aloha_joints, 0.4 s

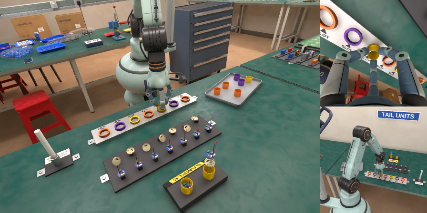R joints 22 19 124 8 28 55, 343 -151 43, 0 0 -100, 11 -99 0, 25, tips 0 -21 147, 18 10 147, -18 10 147. Torso joints 227. Base. Camera 853 -441 439, -72 40 -57, 54 84 -9
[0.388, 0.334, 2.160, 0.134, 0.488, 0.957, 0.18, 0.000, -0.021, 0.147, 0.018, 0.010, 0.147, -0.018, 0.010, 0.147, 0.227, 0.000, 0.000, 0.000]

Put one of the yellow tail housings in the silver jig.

[0.388, 0.334, 2.160, 0.134, 0.488, 0.955, 0.21, 0.000, -0.024, 0.147, 0.021, 0.012, 0.147, -0.021, 0.012, 0.147, 0.227, 0.000, 0.000, 0.000]
